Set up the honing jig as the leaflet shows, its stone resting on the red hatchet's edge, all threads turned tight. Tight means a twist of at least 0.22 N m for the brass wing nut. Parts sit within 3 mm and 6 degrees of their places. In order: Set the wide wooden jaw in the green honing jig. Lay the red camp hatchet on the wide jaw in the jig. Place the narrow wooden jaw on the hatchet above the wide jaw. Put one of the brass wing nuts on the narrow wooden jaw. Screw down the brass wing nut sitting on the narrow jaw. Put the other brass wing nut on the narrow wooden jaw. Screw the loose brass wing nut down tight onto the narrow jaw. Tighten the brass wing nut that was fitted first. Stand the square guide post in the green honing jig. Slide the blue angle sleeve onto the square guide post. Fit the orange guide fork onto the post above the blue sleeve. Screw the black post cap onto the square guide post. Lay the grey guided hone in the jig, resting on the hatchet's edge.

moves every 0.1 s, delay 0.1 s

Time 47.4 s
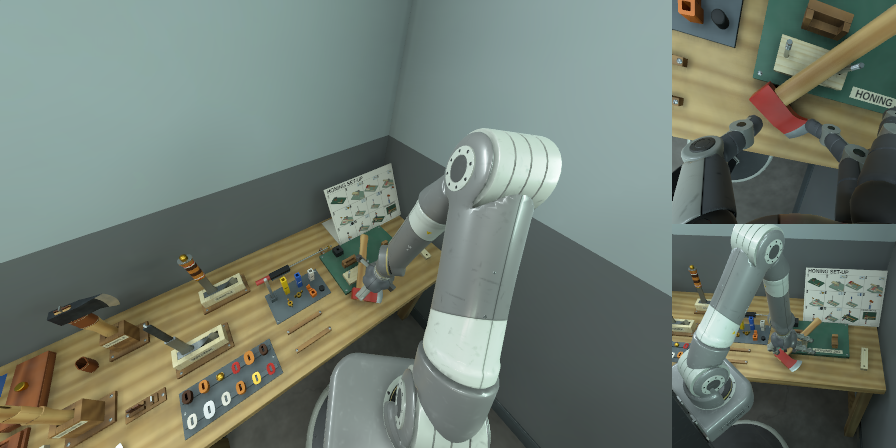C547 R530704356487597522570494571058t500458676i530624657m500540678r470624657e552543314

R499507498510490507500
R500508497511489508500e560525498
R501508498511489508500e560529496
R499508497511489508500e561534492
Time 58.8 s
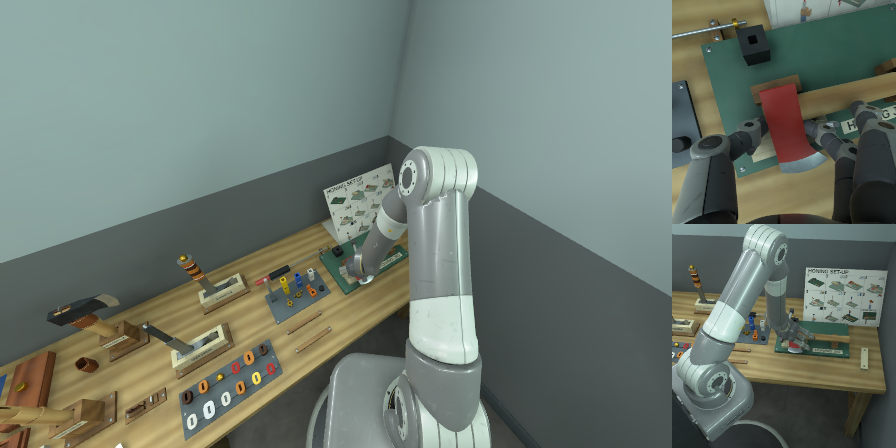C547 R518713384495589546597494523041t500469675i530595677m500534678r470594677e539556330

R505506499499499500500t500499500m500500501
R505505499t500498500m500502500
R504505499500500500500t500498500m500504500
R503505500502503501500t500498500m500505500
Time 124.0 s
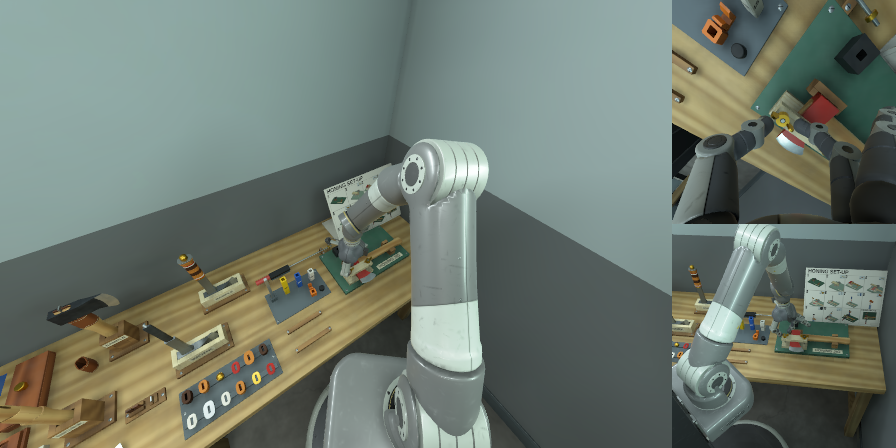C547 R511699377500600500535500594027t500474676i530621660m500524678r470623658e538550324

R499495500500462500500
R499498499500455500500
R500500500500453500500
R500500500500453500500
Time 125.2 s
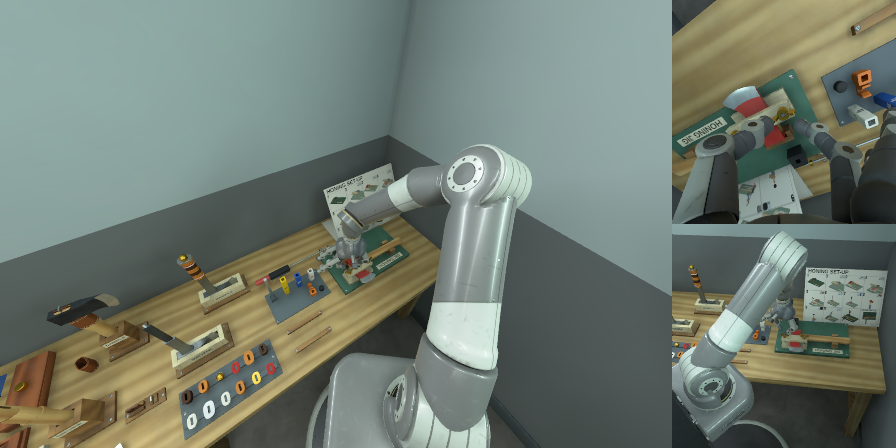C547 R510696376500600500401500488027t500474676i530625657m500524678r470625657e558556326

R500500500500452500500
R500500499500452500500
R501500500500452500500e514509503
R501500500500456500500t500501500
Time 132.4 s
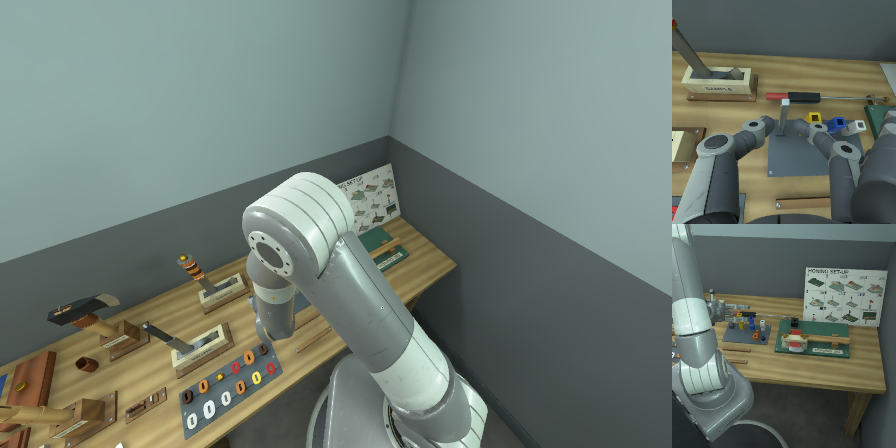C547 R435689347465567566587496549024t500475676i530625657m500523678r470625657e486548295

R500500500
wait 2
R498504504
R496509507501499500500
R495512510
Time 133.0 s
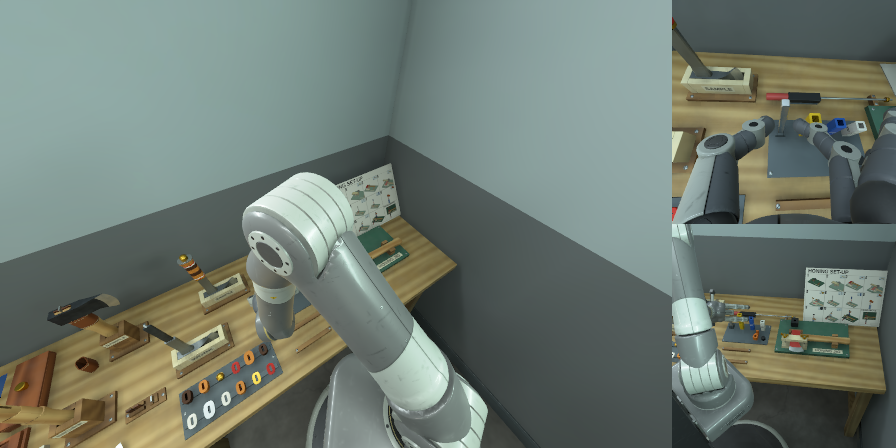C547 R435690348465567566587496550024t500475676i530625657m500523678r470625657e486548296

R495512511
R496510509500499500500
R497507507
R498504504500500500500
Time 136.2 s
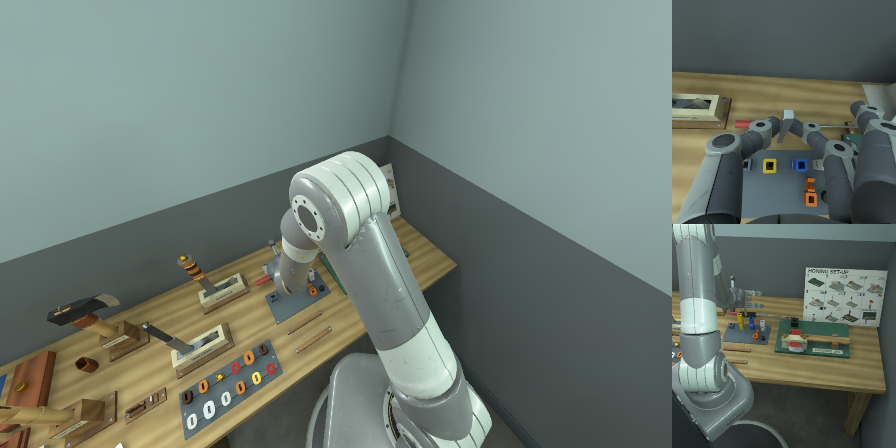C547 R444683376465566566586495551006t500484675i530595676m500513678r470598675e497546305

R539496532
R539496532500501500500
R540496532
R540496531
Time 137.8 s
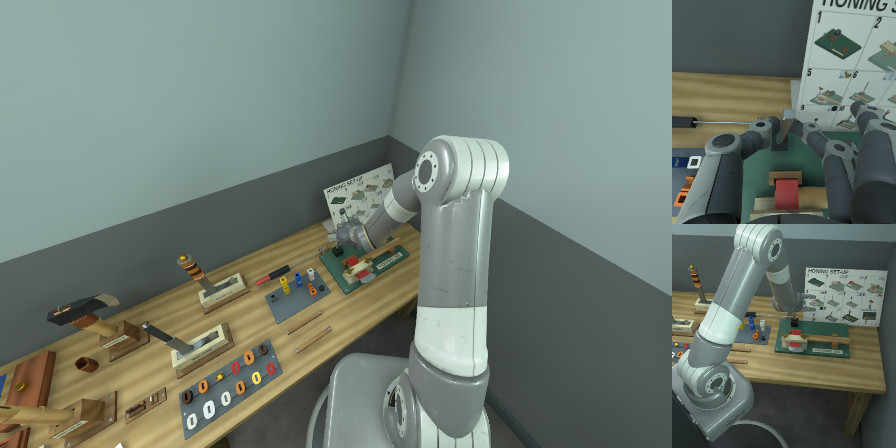C547 R500681410465566566586496550006t500484675i530595676m500513678r470598675e542548321

hold
hold
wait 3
R500501500
R500503500500501499500
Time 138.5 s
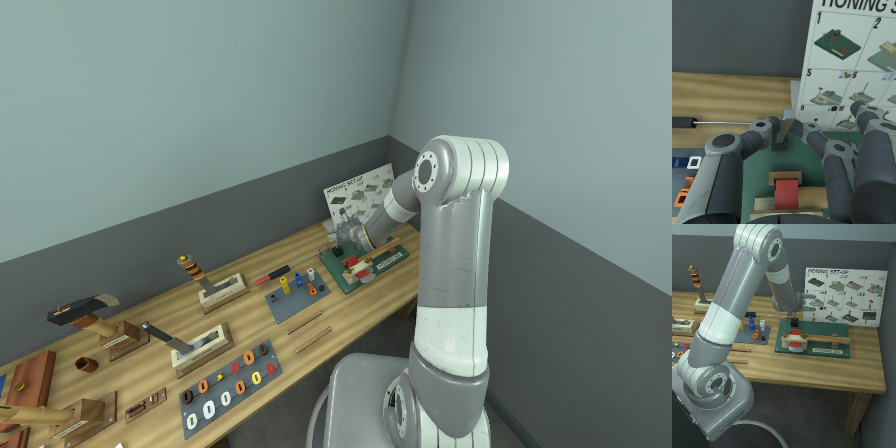C547 R500681410465567566586496550006t500484675i530595676m500513678r470598675e542548321

R499505500
R498506500500500499500
R500506501501500499500
R500505500501501499500
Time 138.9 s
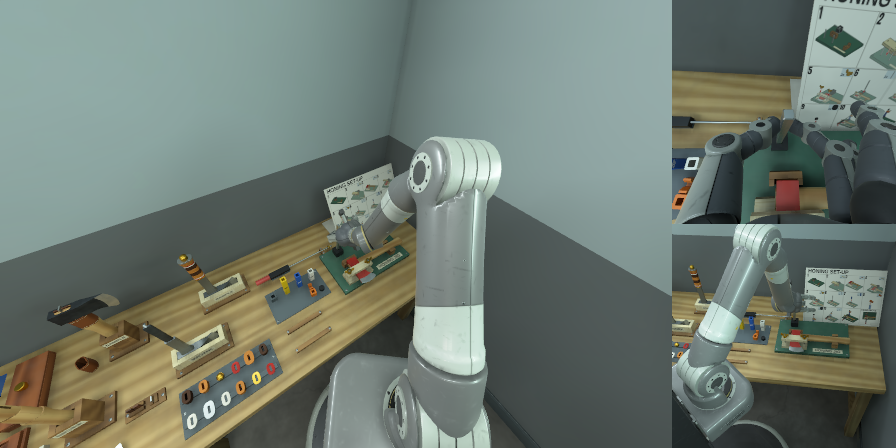C547 R500683410467567566587495549006t500484675i530595676m500513678r470598675e540549323

R500505500500501499500
R500505500
R500505500
R500505499
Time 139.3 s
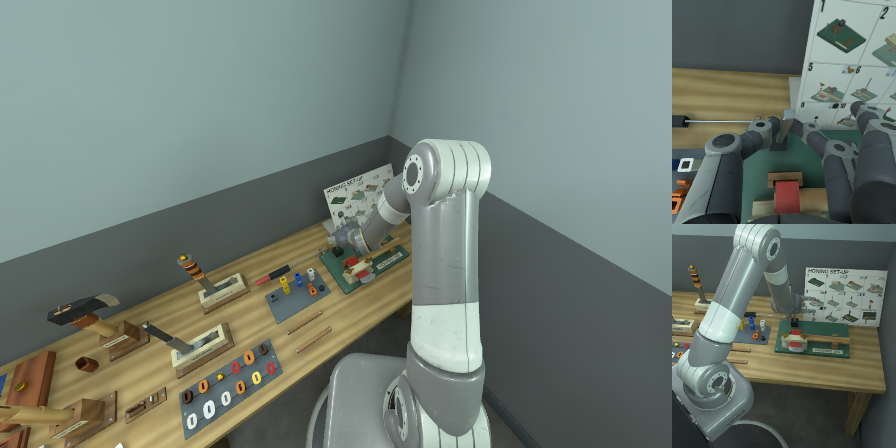C547 R500686410468567567587493549006t500484675i530595676m500513678r470598675e538550324

R500506499
R500506500
R500505500
R500505500
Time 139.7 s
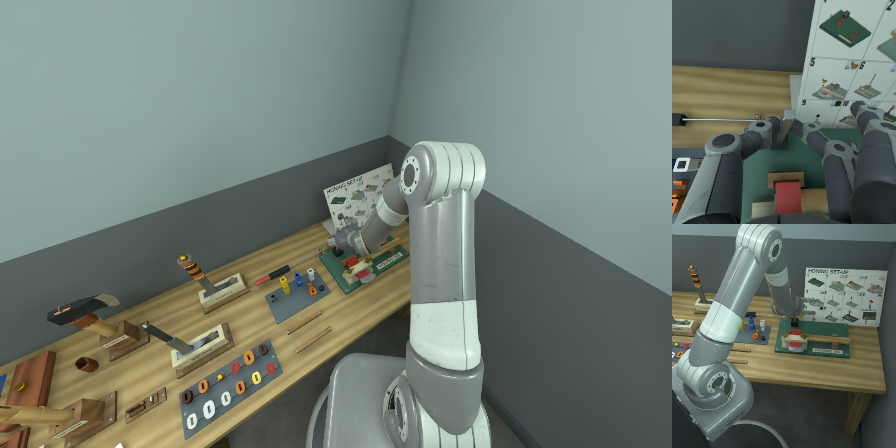C547 R500688410468567567587493549006t500484675i530595676m500513678r470598675e538552326

R500505500
R500505500
R500505500
R500505500
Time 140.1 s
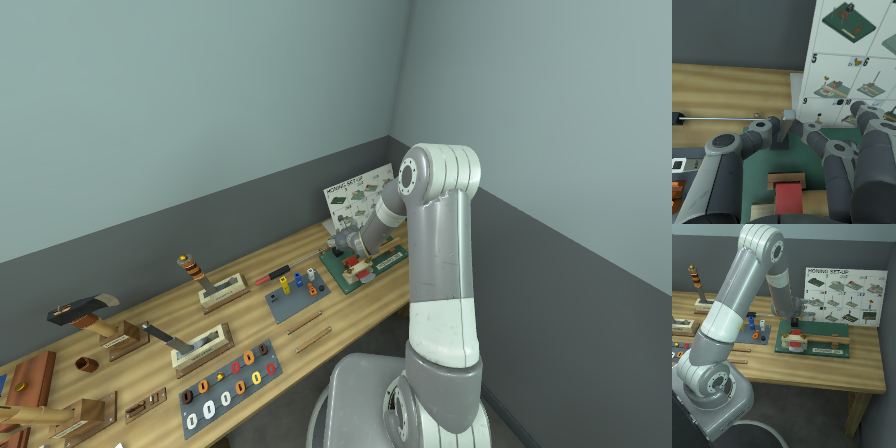C547 R499691410468567567587493549006t500484675i530595676m500513678r470598675e538554327

R501505500
R501504500
hold
R500501499
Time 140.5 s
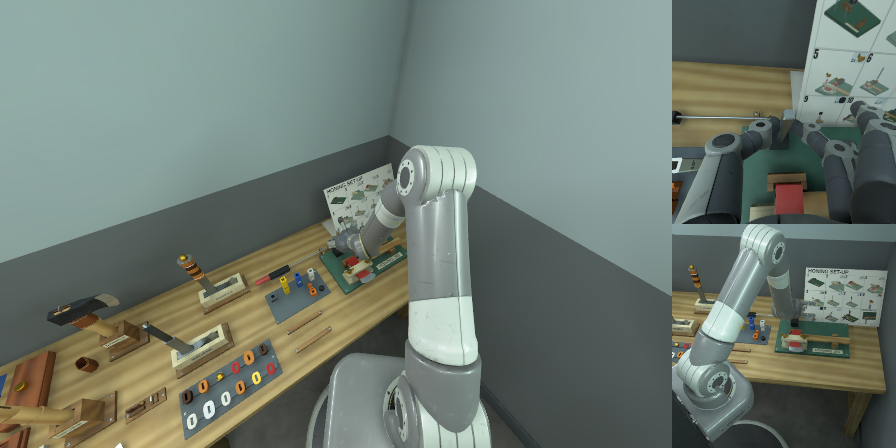C547 R500693410468567567587493549005t500485675i530595676m500514678r470598675e538555329

hold
Rt500514494m500477489r500499500
Rt500506498m500489496
Rt500499500m500501500r500501500
Rt500498500m500502500r500501500
Rt500497500m500503500
Rt500496500m500503500
Rt500493500i500511494m500506500r500510494
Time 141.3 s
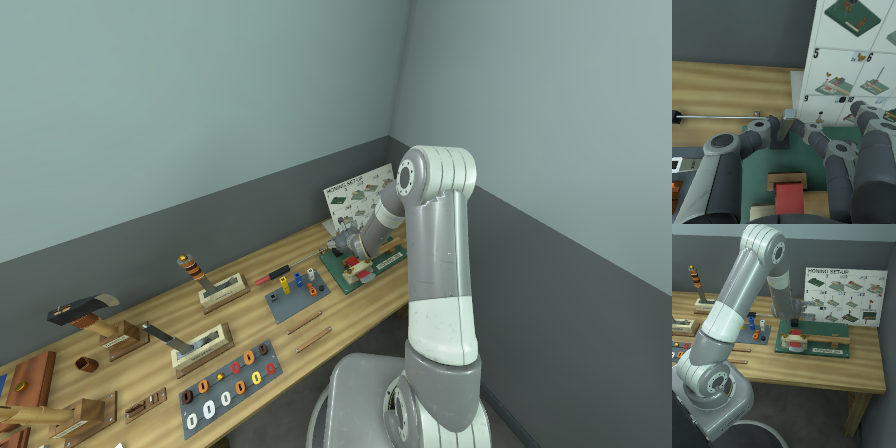C547 R500693410468567567587493549011t500482676i530595676m500516678r470598675e537556329

Rt500495500i500519489m500505500r500518489
Ri500520488r500519487
R500499500t500498500i500518488r500516488
R502495496i500511492r500509492
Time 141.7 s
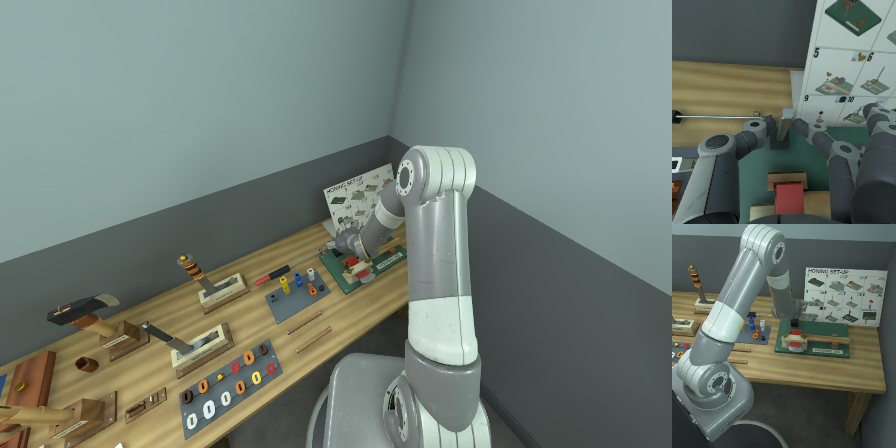C547 R500693410468567567587493549021t500477676i530611667m500521678r470614666e537556329

R505490489t500496500i500508494m500503500r500510492
R504486482500499500500t500494500i500505496m500506500r500509492
R501486476500498501500m500505500e501484484
R489495470500496501500r500504496
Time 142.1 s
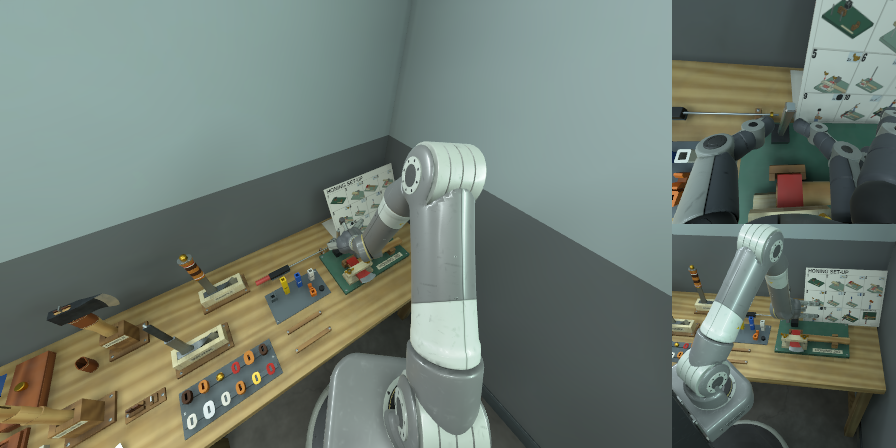C547 R501689406468567567587493549027t500474676i530624658m500524678r470621660e539551325

R475506466501494501500r500503497
R468511465501493502500
R467511464501492502500r500504496
R468511463501492502500
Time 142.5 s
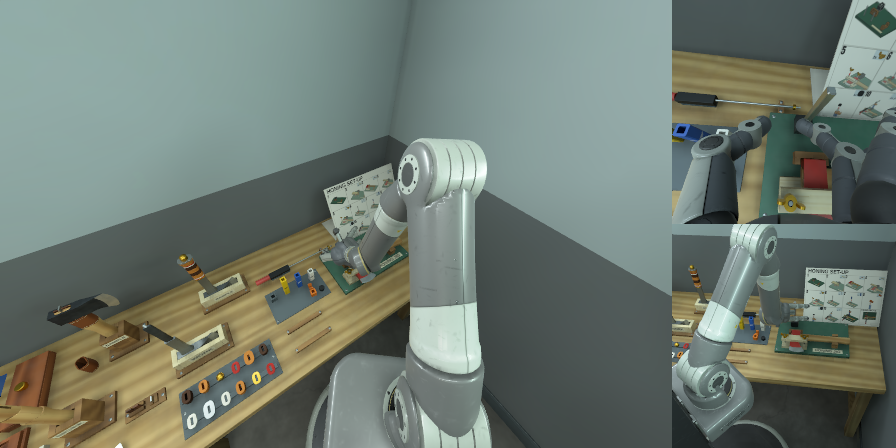C547 R492690391461566565583494556033t500470676i530625657m500527678r470622659e535550323

R469511463501492502500
R468511464501492502500e486511509
R468511464500492503500e484513510
R470511467500492503500
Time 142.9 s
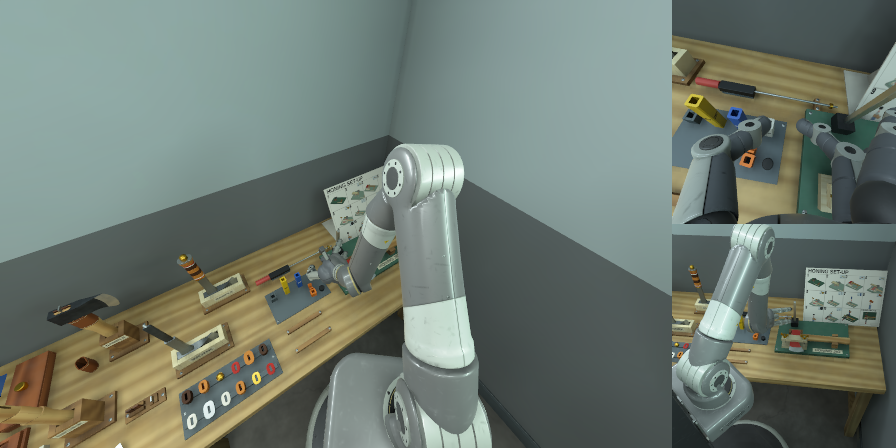C547 R477695375452563561576495565033t500470676i530625657m500527678r470622659e530554327

R473511473500494502500
R479511486500496501500
R485510498
R492507503
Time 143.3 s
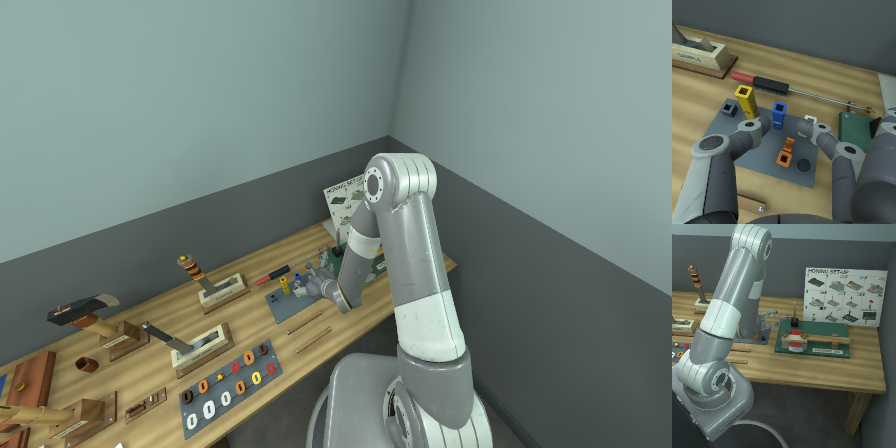C547 R465700364445562556569497572033t500470676i530625657m500527678r470622659e523560331

hold
hold
hold
hold
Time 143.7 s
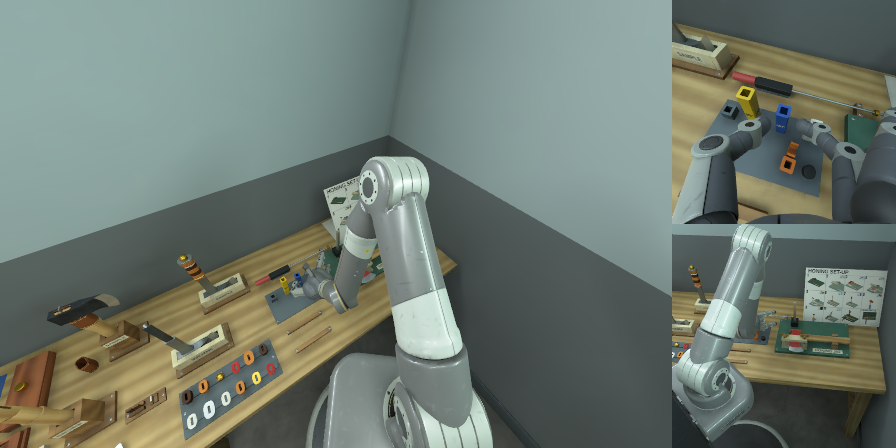C547 R463701365444562556569497572033t500470676i530625657m500527678r470622659e522562333

hold
hold
R497503503
R493507507
R491510509500499500500
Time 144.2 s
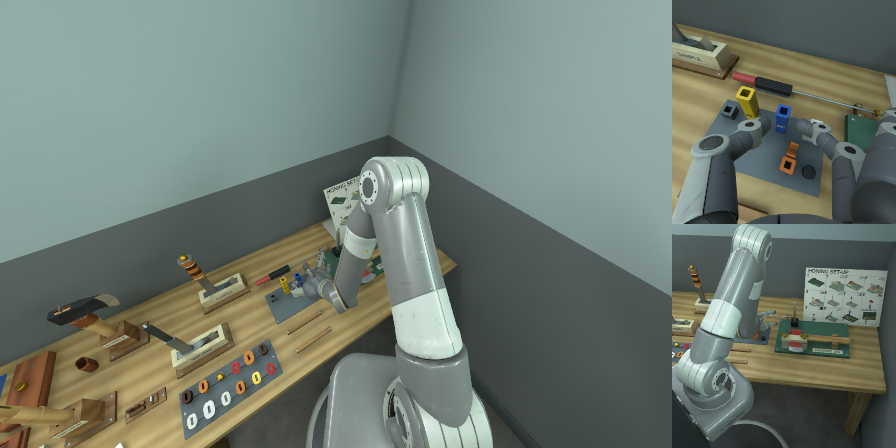C547 R463702365444562556569497572033t500470676i530625657m500527678r470622659e522563333

R491511509
R492509508
R493506507
R496504504
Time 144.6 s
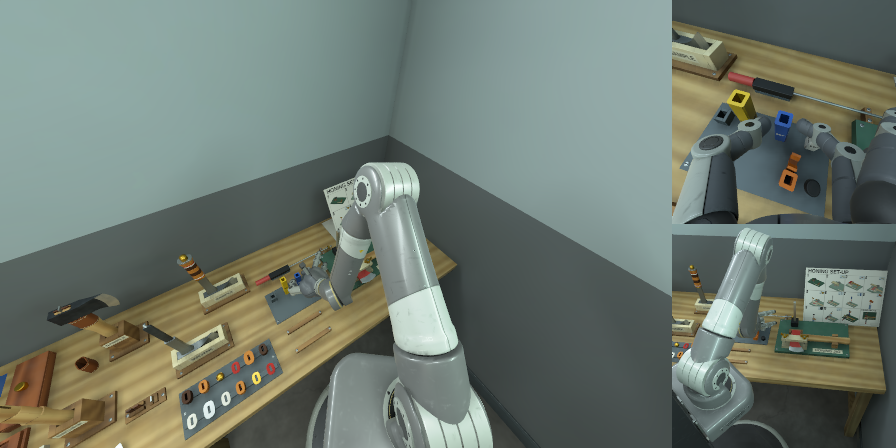C547 R459706369444562555568497573033t500470676i530625657m500527678r470622659e520567336

hold
hold
Rt500504500m500496500r500503498
Rm500495500
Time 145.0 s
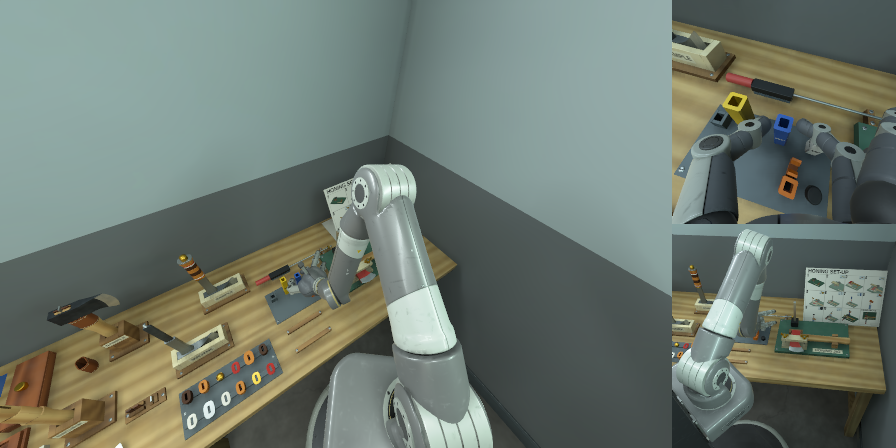C547 R458707370444562555569497573033t500470676i530625657m500527678r470622659e519569337

Rt500505500m500495500
Rt500504500m500495500
Rt500504500m500495500
Rt500504500m500495500
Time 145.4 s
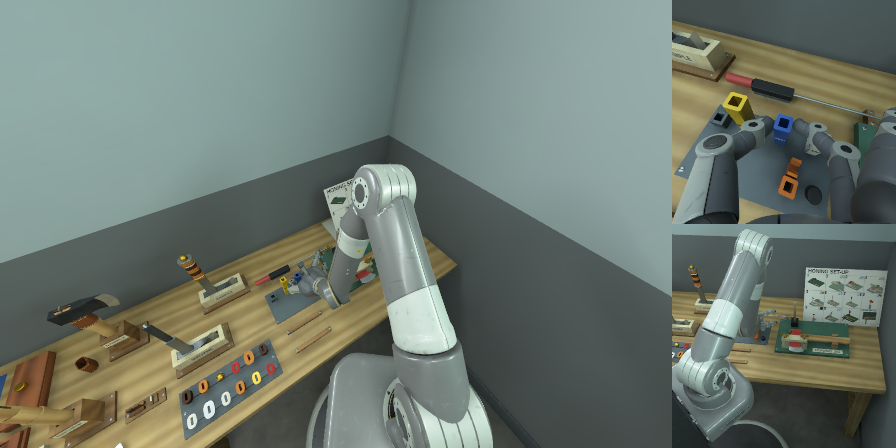C547 R458707370444562555569497573023t500475676i530625657m500521678r470624657e519569336

Rt500501500m500499499
Rt500506498i500498502m500490496r500497503
Rt500512495i500495505m500480491r500493506
Rt500516493i500491508m500474488r500493506
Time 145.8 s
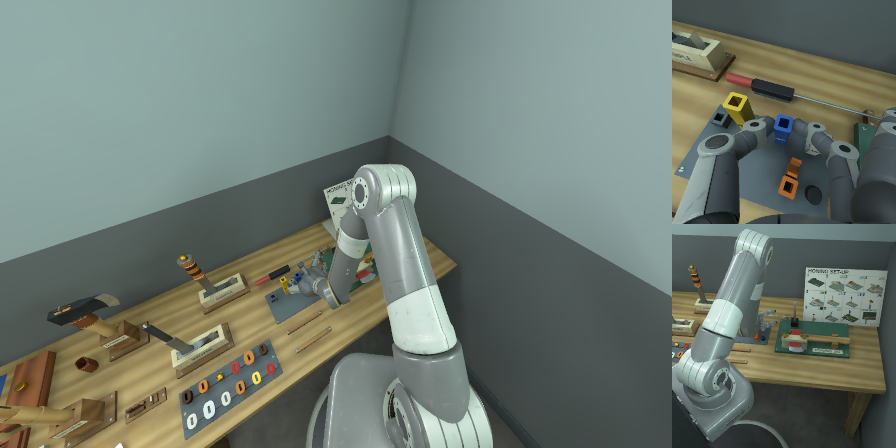C547 R458707370444562555569497573019t500477676i530624658m500520678r470624658e519569336

Ri500491507m500475489r500492506
Ri500492506m500475489r500492506
Rt500514495i500492506r500492506
Ri500492505r500492505
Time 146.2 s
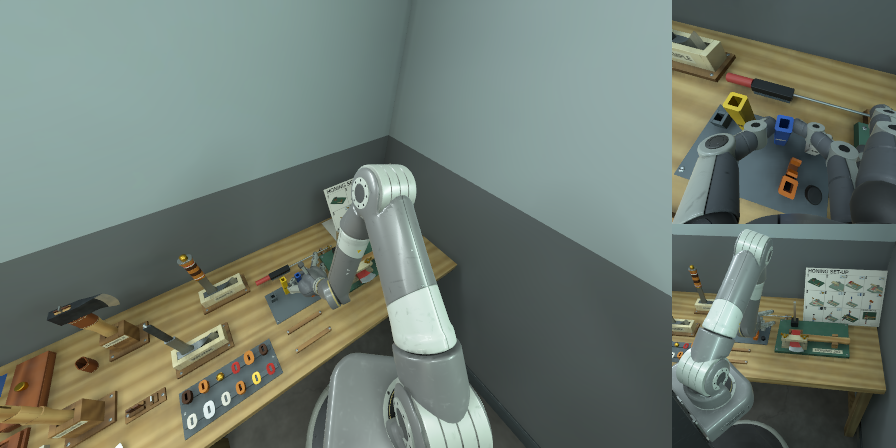C547 R458707370444562555569497573016t500479674i530614666m500519677r470614666e519569336

Ri500492505r500492505
R501498500r500492505
R501490500i500494504r500492505
R503479500i500494503r500492504e502481486
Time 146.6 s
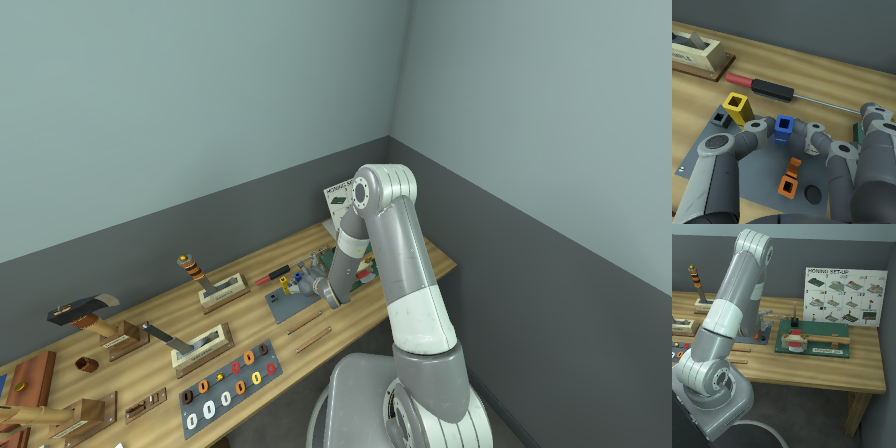C547 R458707370444562555569497573016t500479674i530605671m500519677r470605672e519568336

R512469500
R521463501
R528460504i500497501r500496501
R531460506i500496502
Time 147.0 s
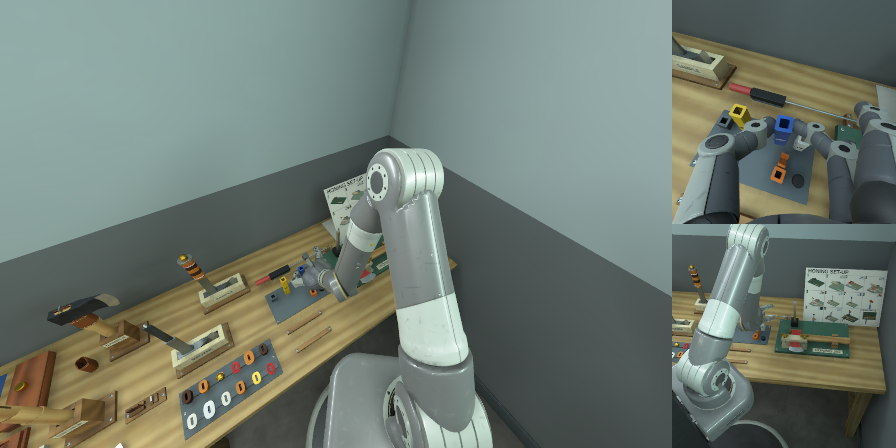C547 R464692370444562555569497573016t500479674i530600674m500519677r470597675e524556328

R535467513
R538475521e528482480
R538481529e526489486
R535482533
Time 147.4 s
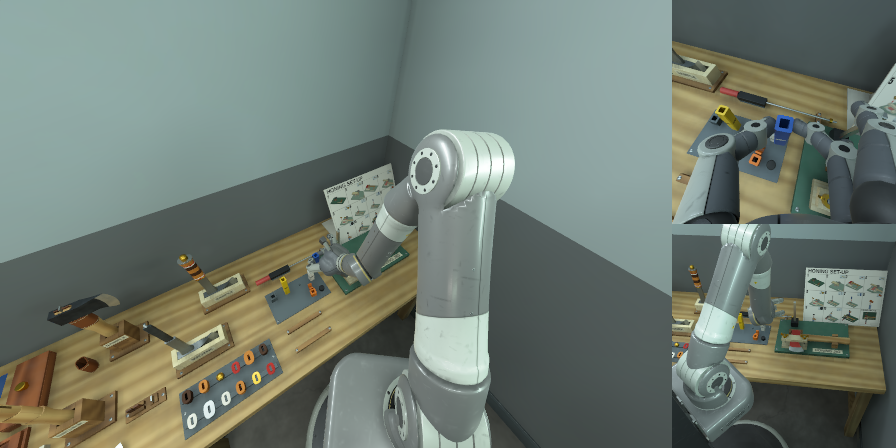C547 R480679377444562555569497573016t500479674i530596676m500519677r470594676e537543316

R532478533
R530472533
R524470535
R519471539501500500500
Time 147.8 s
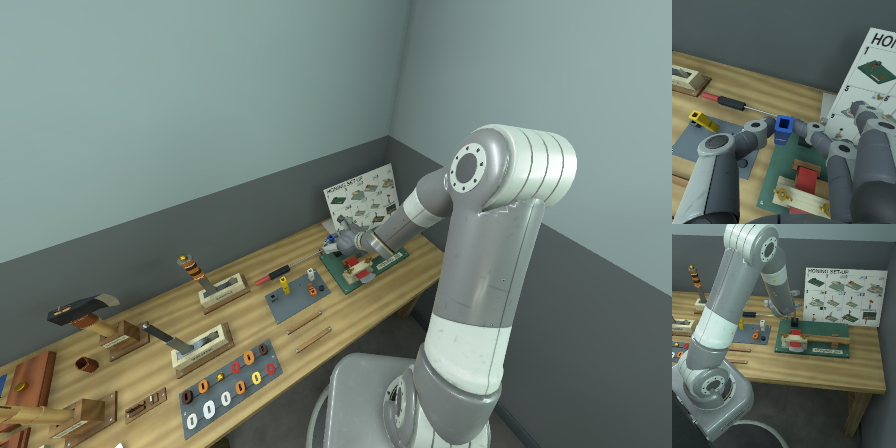C547 R494668392444562555569497573016t500479674i530596676m500519677r470594676e548540310

R514475539e507500498
R510480535
R506492524
R504504513
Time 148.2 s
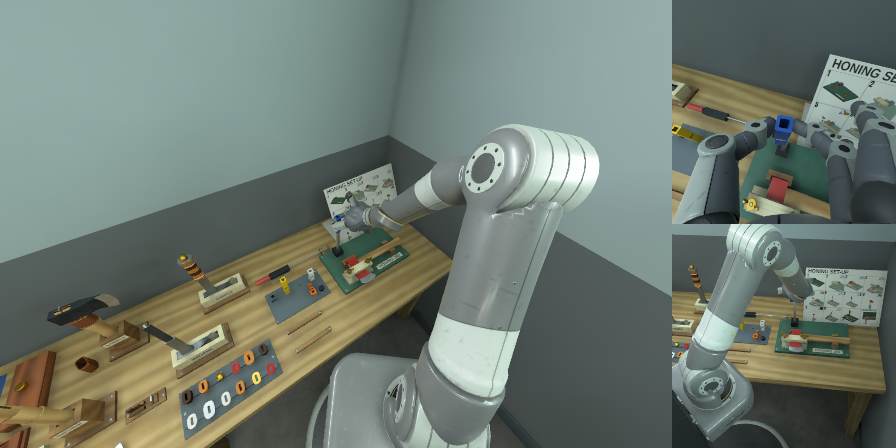C547 R500658408444561556568497573016t500479674i530596676m500519677r470594676e553539308

R502506505
R500502501
hold
hold
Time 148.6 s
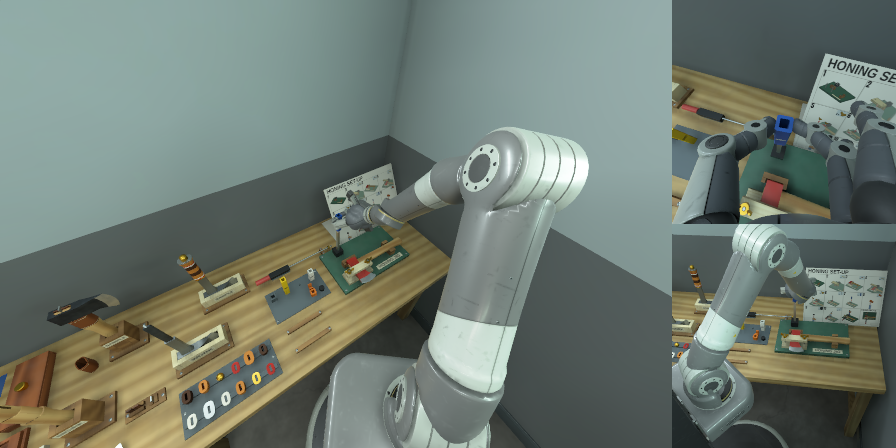C547 R501660410444561556569497573016t500479674i530596676m500519677r470594676e554541311

hold
R500500500
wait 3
R500501500500501500500
R499502500500504500500
R498504500500505499500
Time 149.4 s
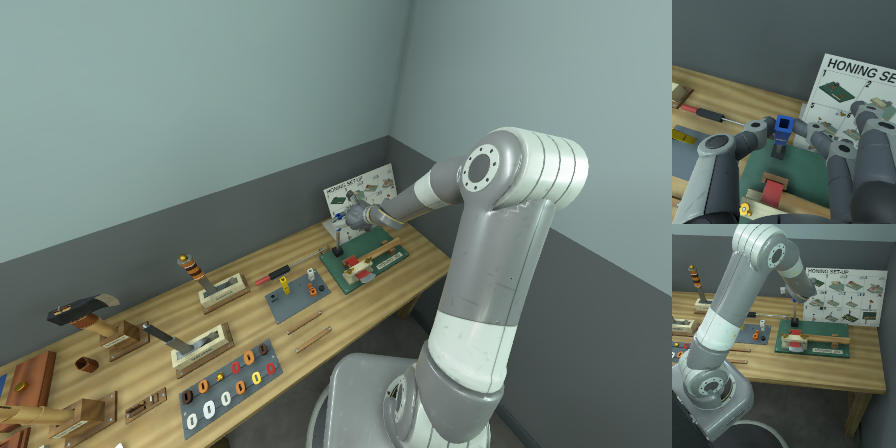C547 R501660410444561556569497572016t500479674i530596676m500519677r470594676e554541311

R497504500500506499500
R498505500500506499500
R500506499500504499500
R501506500
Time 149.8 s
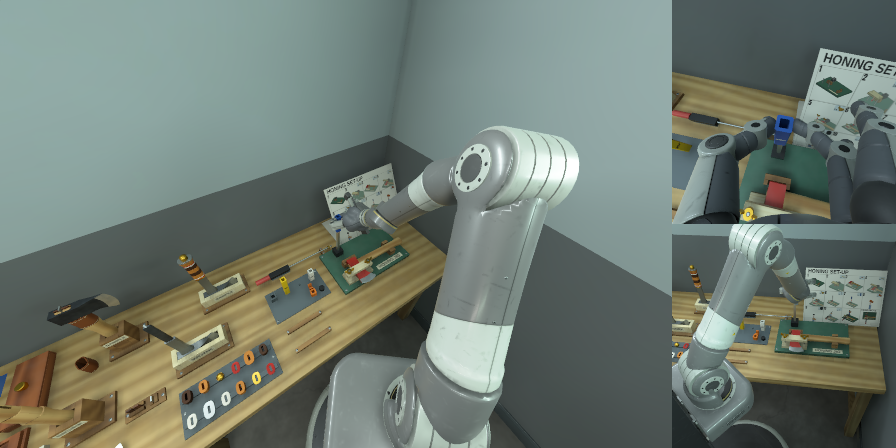C547 R500662411450562561575496566016t500479674i530596676m500519677r470594676e551541311

R500505500
R500505500
R500503500
hold
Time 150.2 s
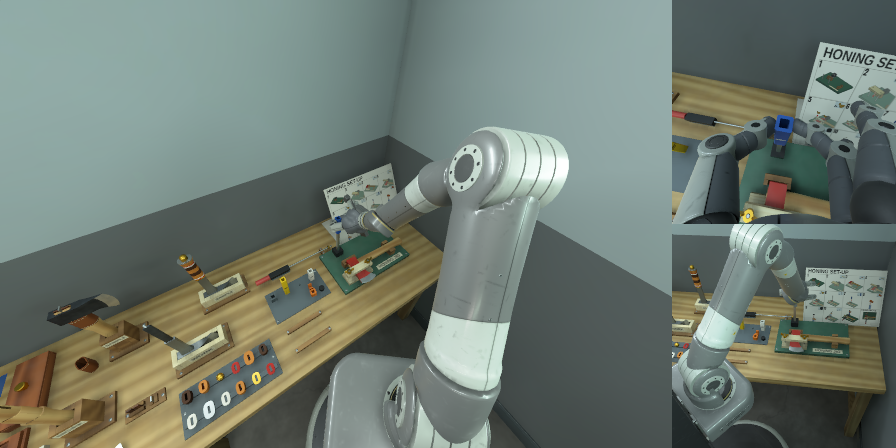C547 R500665410451562561576496565016t500479674i530596676m500519677r470594676e550542313

hold
hold
R500508500
R500518500
R500526500
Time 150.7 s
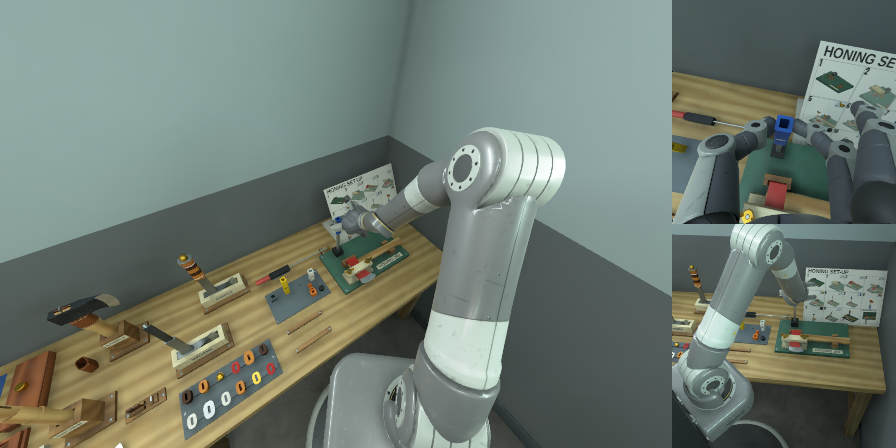C547 R500666411451562561576496565016t500479674i530596676m500519677r470594676e550543314

R500529500
R500530499
R500531499
R500531500
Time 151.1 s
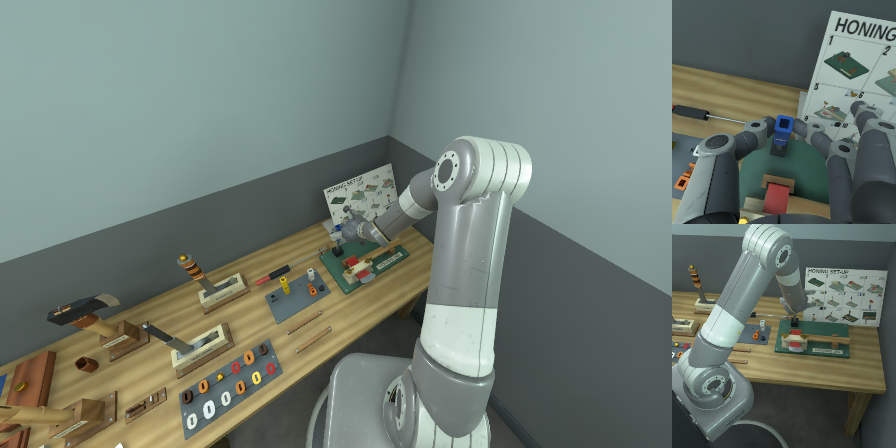C547 R500679411451562561576496565016t500479674i530596676m500519677r470594676e549550322

R500530500e494520519
R500526500
R500521499
R501515499
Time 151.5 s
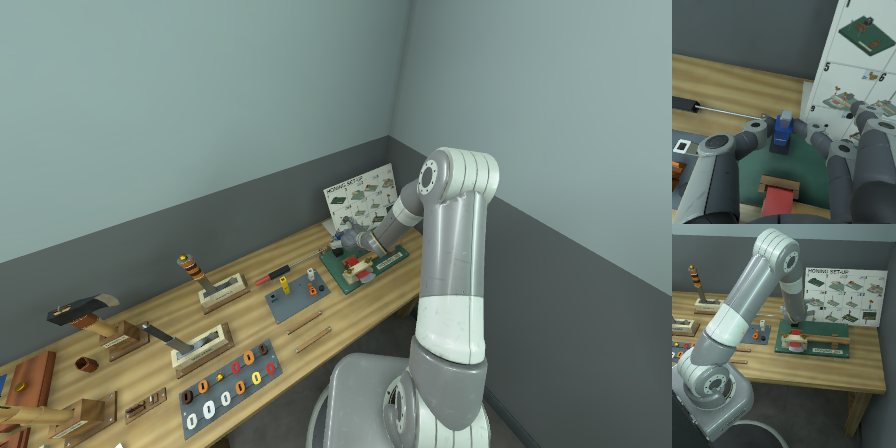C547 R500692411451562561576496565016t500479674i530596676m500519677r470594676e548559331

R501510500
R500504500
hold
hold
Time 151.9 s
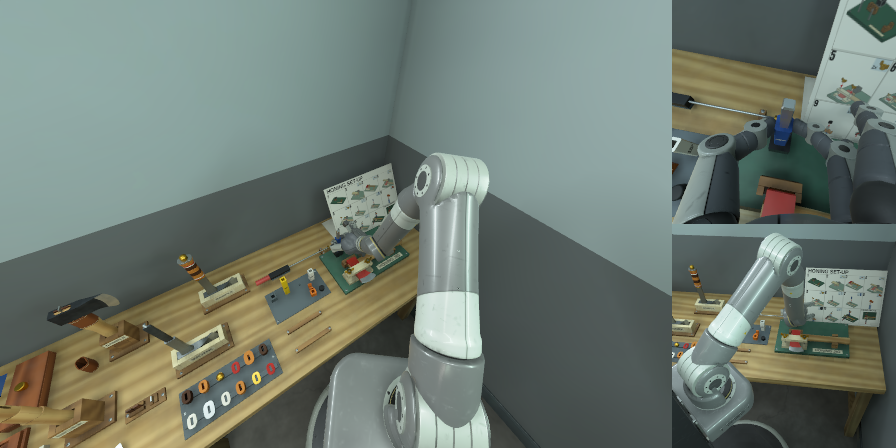C547 R500696411451562561576496565016t500479674i530596676m500519677r470594676e548562334

R500501500
Rt500510497i500499500m500480492
Rt500503499m500493498
R500501500500501500500t500499500i500501500m500501500
Rt500498500i500501500m500502500
Rt500497500m500503500
Rt500496500m500504500
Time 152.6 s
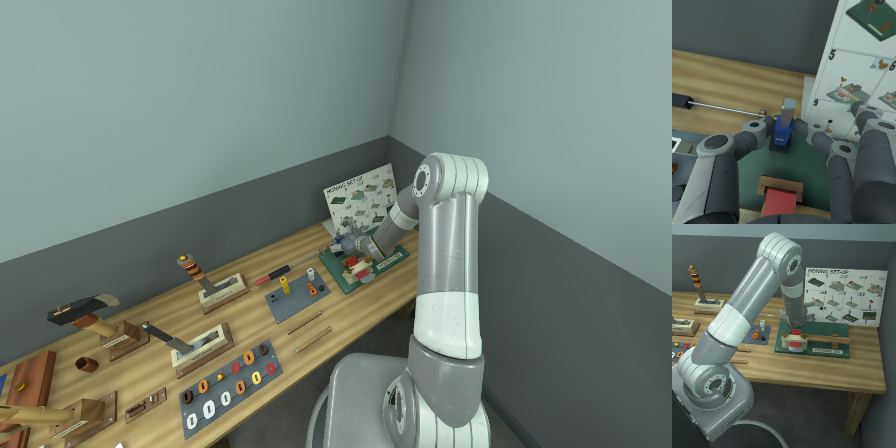C547 R500697411452562562576496564020t500477675i530596676m500521678r470594676e548562334

Rt500496500i500503498m500505500r500504498
Ri500513493r500513494
R501498499t500498501i500520488r500520489
R505494494t500498501i500519487
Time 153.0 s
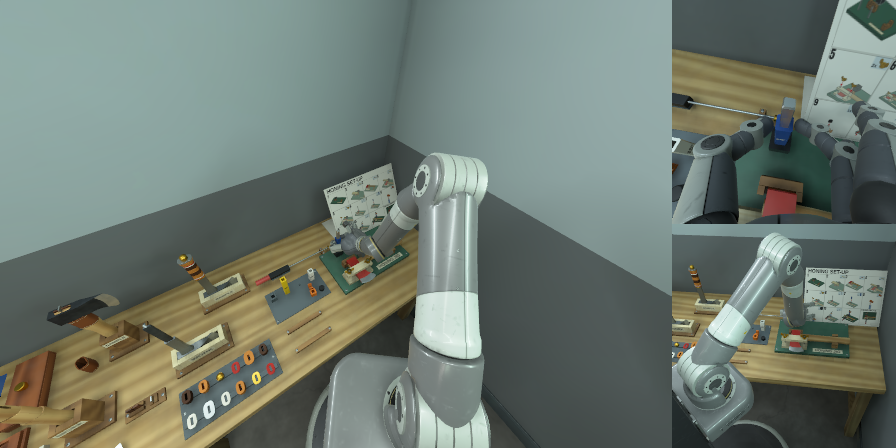C547 R500697410452562562576496564029t500473675i530599674m500525678r470598674e548562334

R509489488500499499500t500493501i500514490m500507500r500515490
R510485483501497496500t500485500i500510492m500515500r500512491
R508485481501494491500t500485500i500507494m500515500r500509493
R501490482501489483500i500504496r500505495
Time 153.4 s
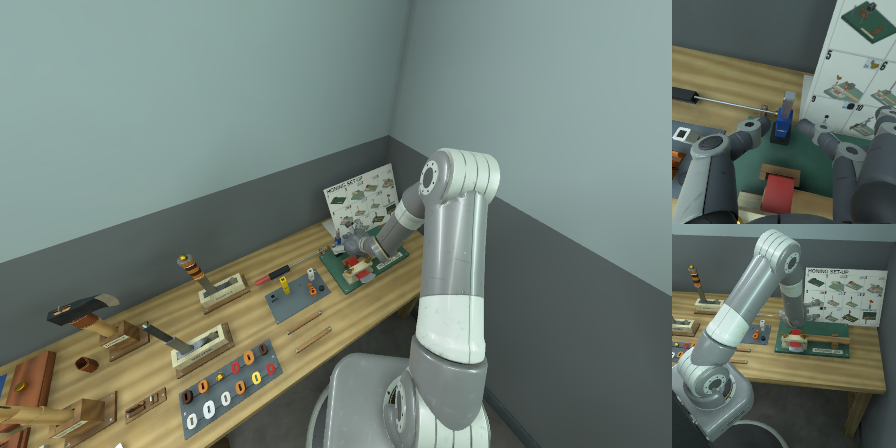C547 R503693406452563561575493566041t500467676i530620661m500532678r470619662e548557329

R495496483502485476500r500503497
R491498483502483473500
R490498484501483472500
R489498486501482473500
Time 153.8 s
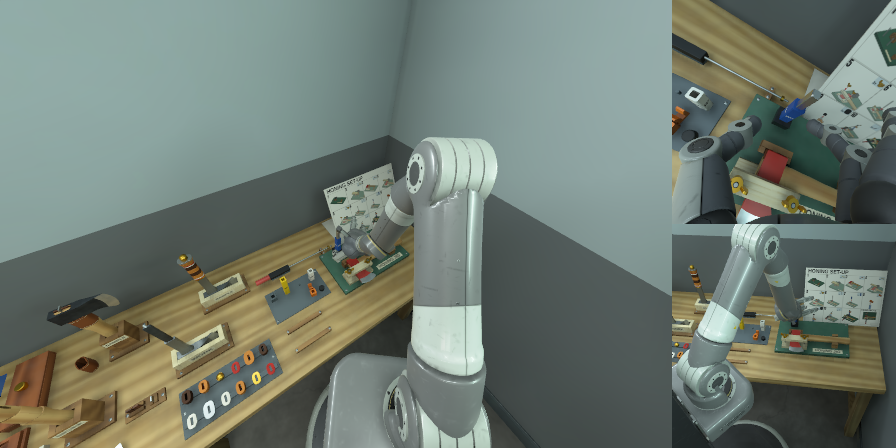C547 R502690398462575554554470579061t500457676i530624657m500542678r470624657e536548321

R486498489501481474500
R483499490500481474500
R482499488499480475500
R481499487499479475500
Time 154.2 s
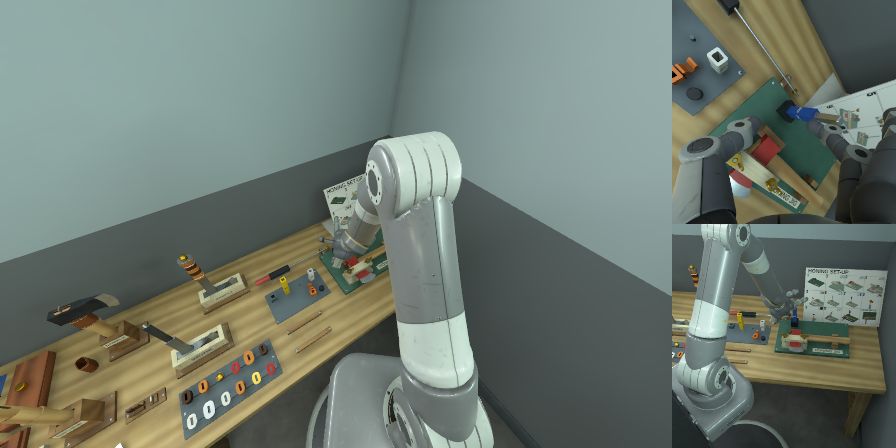C547 R497690392480586547514455588062t500457676i530624657m500542678r470624657e519543313

R482499484498479476500
R480500479495478477500
R478502475493478480500
R477507470489479485500
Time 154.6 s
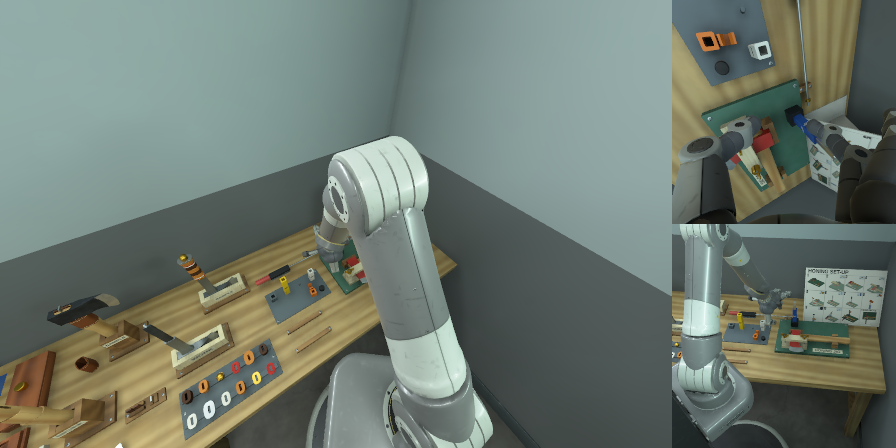C547 R489689384497592540469461587062t500456676i530624657m500542678r470624657e509542307

R473514466486481490500
R473523469485484495500
R473530473485487498500
R475531477486489499500
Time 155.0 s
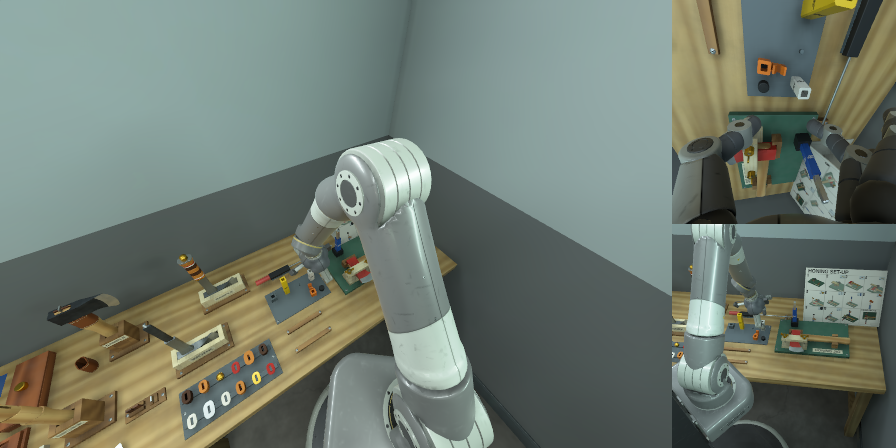C547 R478695370504597523439484578062t500456676i530624657m500542678r470624657e511546313

R480528482489491500500
R490523489494495500500
R497517496498498501500e499513512
R499508499
